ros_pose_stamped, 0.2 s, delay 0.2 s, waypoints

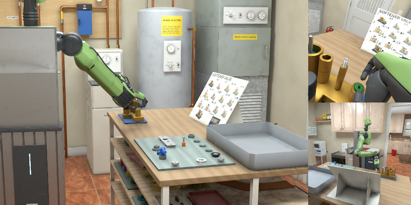R 487 -506 897, 28 -8 -96, 19 -97 14, 16, tips 17 25 106, 17 69 107, 6 44 74, -10 40 66. Base. Camera -2001 -271 1401, 97 -13 -18, -13 -99 0
pose: {position: {x: 0.4866, y: -0.5060, z: 0.8969}, orientation: {x: 0.983, y: 0.105, z: 0.137, w: 0.055}}
gripper: {position: 0.0160}
thumb: {thumb_x: 0.0168, thumb_y: 0.0252, thumb_z: 0.1064}
index: {index_x: 0.0173, index_y: 0.0687, index_z: 0.1073}
middle: {middle_x: 0.0065, middle_y: 0.0436, middle_z: 0.0743}
ring: {ring_x: -0.0097, ring_y: 0.0404, ring_z: 0.0659}
base: {forward: 0.0000, left: 0.0000, turn_left: 0.000}

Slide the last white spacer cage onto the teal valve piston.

pose: {position: {x: 0.4872, y: -0.5050, z: 0.9021}, orientation: {x: 0.984, y: 0.102, z: 0.134, w: 0.055}}
gripper: {position: 0.0165}
thumb: {thumb_x: 0.0170, thumb_y: 0.0244, thumb_z: 0.1064}
index: {index_x: 0.0173, index_y: 0.0688, index_z: 0.1073}
middle: {middle_x: 0.0065, middle_y: 0.0436, middle_z: 0.0744}
ring: {ring_x: -0.0098, ring_y: 0.0403, ring_z: 0.0654}
base: {forward: 0.0000, left: 0.0000, turn_left: 0.001}
